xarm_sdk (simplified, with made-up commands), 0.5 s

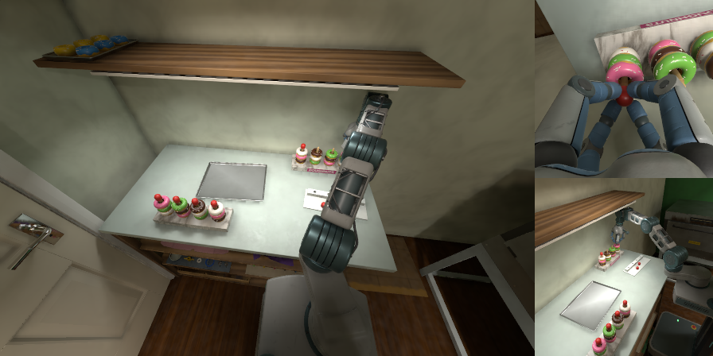R 761 -137 147, 22 -4 -97, 81 57 16, 17, tips 0 -17 157, 19 0 157, 0 19 158, -18 0 158. Base. Camera 18 174 708, 66 9 -75, 14 -99 0
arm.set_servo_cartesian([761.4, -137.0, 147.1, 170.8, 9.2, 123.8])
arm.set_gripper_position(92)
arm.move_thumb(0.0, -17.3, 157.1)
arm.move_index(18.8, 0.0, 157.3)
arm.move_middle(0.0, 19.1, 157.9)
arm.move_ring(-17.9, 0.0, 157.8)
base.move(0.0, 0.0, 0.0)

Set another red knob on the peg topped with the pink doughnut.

arm.set_servo_cartesian([761.4, -136.9, 148.0, 170.8, 9.2, 123.8])
arm.set_gripper_position(142)
arm.move_thumb(0.0, -22.8, 157.2)
arm.move_index(24.3, 0.0, 157.4)
arm.move_middle(0.0, 24.9, 158.0)
arm.move_ring(-23.8, 0.0, 158.0)
